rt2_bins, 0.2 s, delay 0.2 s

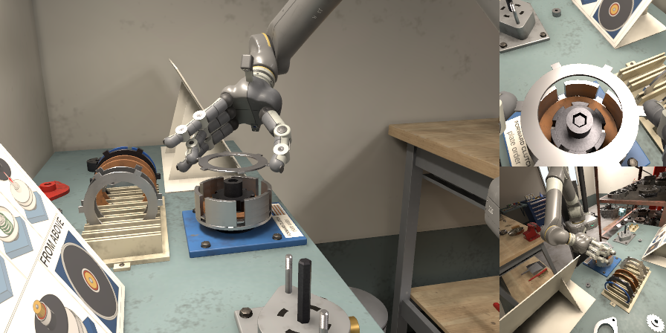R 569 -72 132, 12 82 -56, 99 -13 2, 126, tips 0 -78 176, 30 104 173, 0 71 178, -30 97 176. Base. Camera 424 639 332, 16 -95 -29, -99 -16 -2

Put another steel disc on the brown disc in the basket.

0 128 128 126 129 128 127 70 128 128 128 128 128 128 128 128 128 128 128 128 128 128 128
